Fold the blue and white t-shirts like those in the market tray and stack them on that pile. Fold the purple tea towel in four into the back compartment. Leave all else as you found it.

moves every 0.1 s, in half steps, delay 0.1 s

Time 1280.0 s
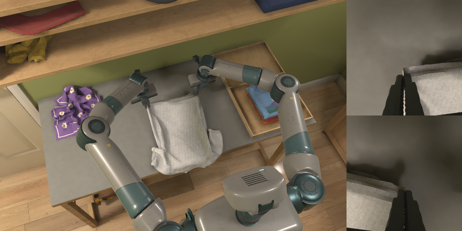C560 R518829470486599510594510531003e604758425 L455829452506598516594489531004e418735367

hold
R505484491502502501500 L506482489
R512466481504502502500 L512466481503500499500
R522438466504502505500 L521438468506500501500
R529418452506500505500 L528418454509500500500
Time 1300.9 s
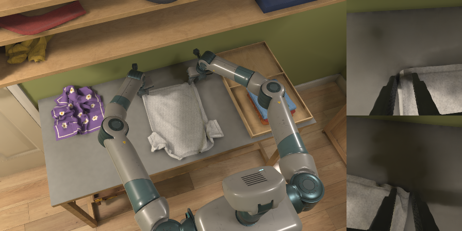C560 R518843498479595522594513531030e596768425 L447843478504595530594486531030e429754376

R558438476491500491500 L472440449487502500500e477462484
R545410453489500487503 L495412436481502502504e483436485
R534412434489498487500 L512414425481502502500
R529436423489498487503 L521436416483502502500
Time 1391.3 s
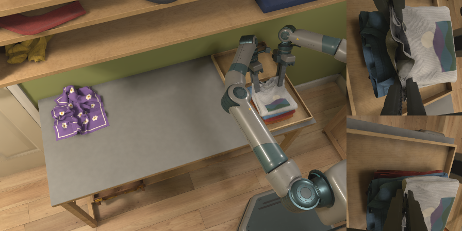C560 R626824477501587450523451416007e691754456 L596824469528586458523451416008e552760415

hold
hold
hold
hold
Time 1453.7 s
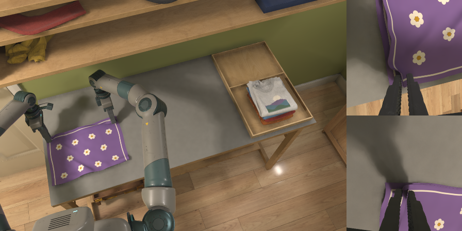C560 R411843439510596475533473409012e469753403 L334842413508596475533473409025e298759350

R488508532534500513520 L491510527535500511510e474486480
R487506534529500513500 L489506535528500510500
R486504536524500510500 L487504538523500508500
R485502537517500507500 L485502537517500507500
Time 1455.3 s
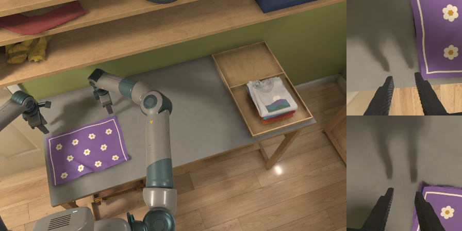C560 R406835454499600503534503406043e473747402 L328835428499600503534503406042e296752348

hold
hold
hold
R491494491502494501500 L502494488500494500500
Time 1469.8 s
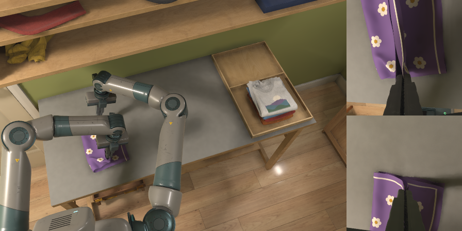C560 R397827437472596491591529529003e491756402 L414827385472595491591530529003e359731363

R531542509 L531542509500500504500
R525536508498500504500 L525538508500500504500
R518528505 L518530505
R510516503
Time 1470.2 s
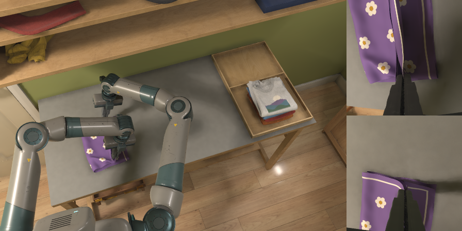C560 R402834439470595490590532529003e495760402 L419834386469595490590532529003e366737365

hold
R499500497502500501500
R499498497
hold
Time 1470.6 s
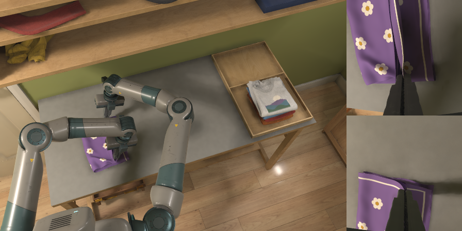C560 R402835439469595490590532529003e496761402 L420835387469595490590532529003e367737365

hold
R504500500 L503502499
R511502501499500502500 L504506500499500502500
R520508506 L511512501
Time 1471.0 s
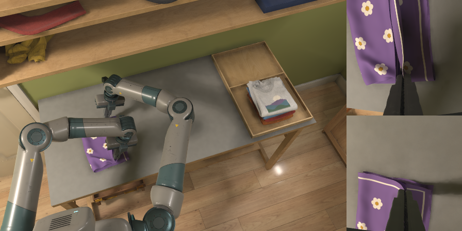C560 R403835439469595490590532529003e496761401 L420835387469595490590532529003e368738365

R526512507 L512518502499502502500
R529518508499500502500 L516522504499502502500
R529520508499500502500 L515524501e521534507
R528524508500500500500 L515524501500500500500e512542508
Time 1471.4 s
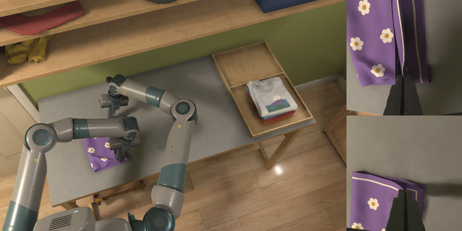C560 R408838441468594490590534529003e500764401 L423839387468594490590534528003e371741366

R526526507501500498500 L515522501502500496500e502542510
R521522504500500496500 L511518501
R515518501503500495500 L506514501503500495500
R507510499 L504508500
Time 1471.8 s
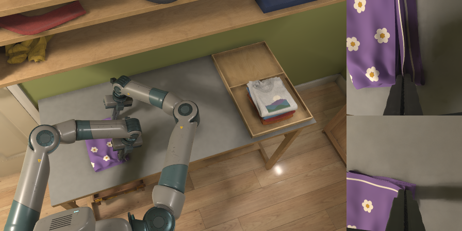C560 R412842442469595490590532529003e501766400 L425842388469595490590532529003e371746367

hold
hold
hold
hold
R503500499501500494510 L501500498500500496510
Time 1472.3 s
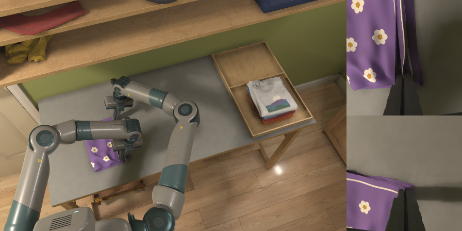C560 R412843442470595491590531529003e501766400 L425843388470595491591531529003e371747367

R508502502504500488524 L505500498503500490524
R514502503508500477500 L512500502504498484500
R518502505508500471511 L521500504507498479511
R522500505510500467500 L528498508508498477500
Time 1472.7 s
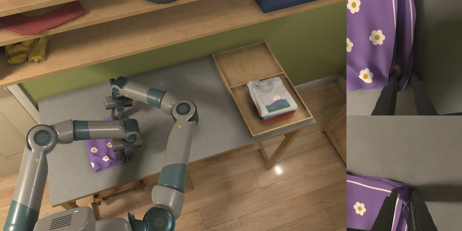C560 R414843443477597492592524530038e500764401 L427843388476597492592526529037e369747367

R526502507509500469504 L532494508508500477505
R531500509509500473500e470472502 L536490509508500480500
R534500509508500480500e481480502 L537486510507500483500
R532494508505500487500 L532480508505500487500
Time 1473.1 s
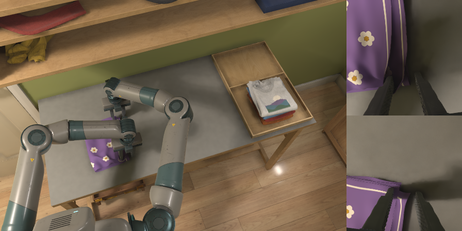C560 R418844444493600497595507530042e494760402 L432842390488599496594513531042e364747368

R527490505502500492500 L526474507504500488500
R519478503 L517468502503500490500
R511468501500500500503 L508466502
R503460499 L501466498
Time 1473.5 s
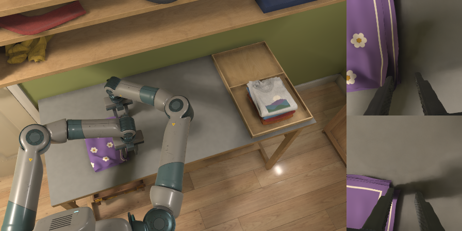C560 R422842445498600499595503531043e494757401 L436838391494600498595506531042e363745367

R497462496501500503500 L497470496501500498500
R489464494 L493476496
R481468493499500502500 L489478494
R472468490499500502500 L483482493
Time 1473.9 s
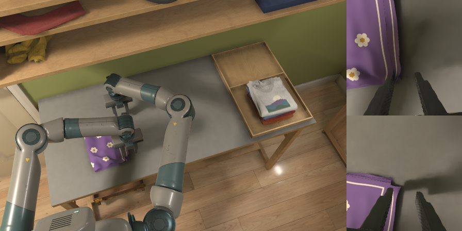C560 R421836445497600499595504531045e495754401 L436834391495600498595506531042e361743367

R466470487 L480484492e481488497
R469476486499500502500 L480488492e483490498
R472482488 L483492493e488492498
R482490491
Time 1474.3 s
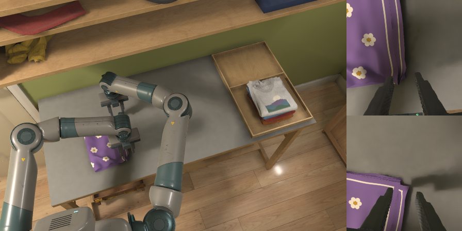C560 R417832444496600498595505530045e492753401 L433832391495600498595505531042e359741366

hold
L497498496
hold
hold
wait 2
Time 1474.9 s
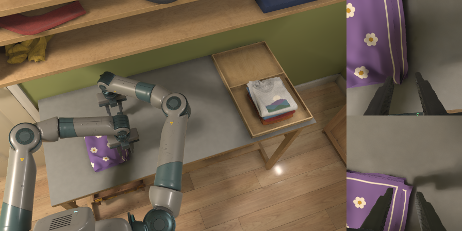C560 R415832443495600498595505531045e491752401 L432832390495600498595506531042e358740366

L497498496
R497498496
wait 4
R488496494 L488498494501498498500
R472496490501500498500 L472498490501498498503
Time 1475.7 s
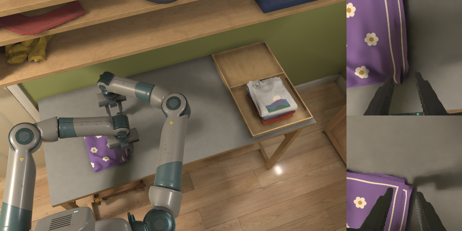C560 R415832443495600498595505531045e491752401 L432832390495600498595506531042e357740366

R447496481502500496500 L448498482502494496500
R425496475502500496503 L431498476502492496500
R414496471503500495500 L421498470503490495500
R410498469e413492502 L419498469503490495500
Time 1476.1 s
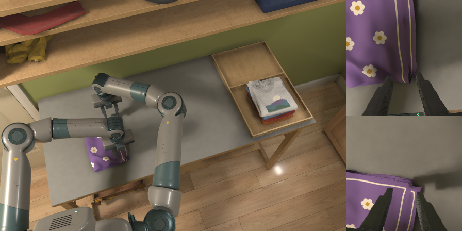C560 R407832441497600498595503531048e482752402 L424832388497600499594504534045e346739365

R413498468505500496500e414494500 L419498469503490495500e412488479
R415498469e415496499 L423498471502492496503e415488476
R416502470503500495500 L423502471502494496500e418492475
R416508470503500495500 L424508472501496494500e415500474
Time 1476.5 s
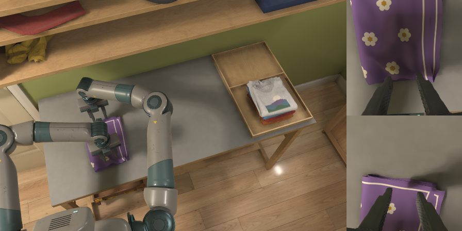C560 R393832436499600500595501530048e469750402 L411832383500600500592500539048e332736361

R418520471504500493500 L424520472502498492500e412516475
R420530472504500493500 L428530474502498492500e416520475
R433532477504500493500 L440532476503498495500e430526479
R451526481 L457528482503500495500e447522484
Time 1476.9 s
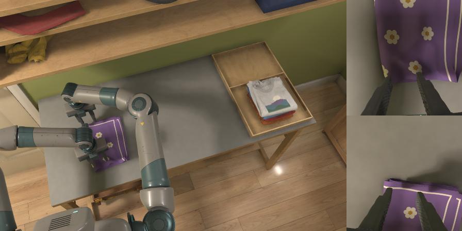C560 R379835432504600501595496530048e454753401 L399835380504600502592496540048e319738357

R472514488 L474518489
hold
R497502496500500500500
hold
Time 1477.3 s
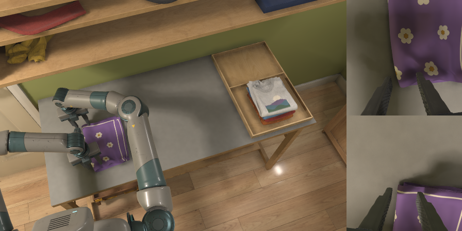C560 R375838430505600502595494530048e450754400 L395838378506600503591494540048e315740356

hold
hold
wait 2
R504498497 L503498499
hold
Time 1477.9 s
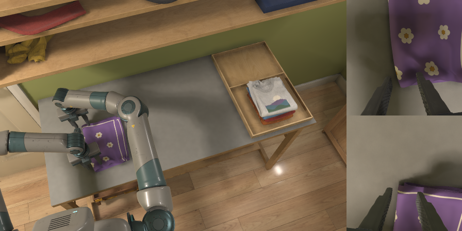C560 R374838430505600502595494530048e449754400 L395838378506600503592494540048e315740356

L503498499
hold
hold
R501506498 L501506498
R504514497 L501514498
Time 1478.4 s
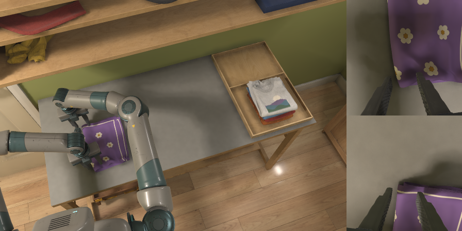C560 R375838430505600502595494530048e450754400 L395838378506600503592494540048e315740356

R504522497 L501520498500498500500
R504522497501500498500 L500524500
R504522497 L500524500
R504520497 L500522500
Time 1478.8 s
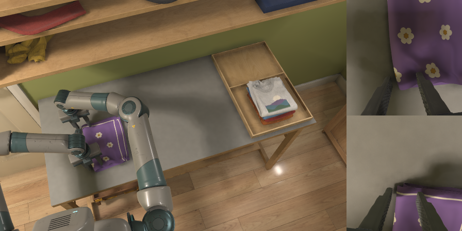C560 R375842430506600502595494530048e450756401 L395842378506600503591494541048e315742357

R504516497 L501514498
hold
R502502496 L501502498
hold
